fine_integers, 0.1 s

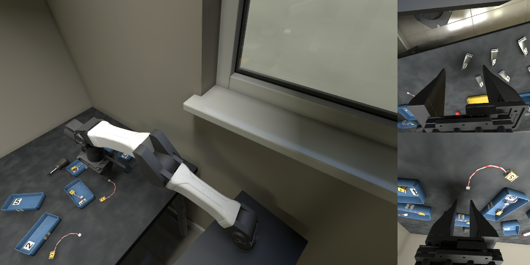R 587 -123 852, 34 11 -94, -31 95 0, 26. L 271 333 929, 2 -1 -100, -2 100 -1, 75. Camera 12 -58 1510, 51 -51 -70, -71 -71 0
58734,-12318,85162,-4414,27488,745,2579,27132,33285,92926,-256,31225,-122,7500

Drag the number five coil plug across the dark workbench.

58418,-12046,84852,-5130,27395,833,2579,27139,33275,92926,-281,31242,-128,7500
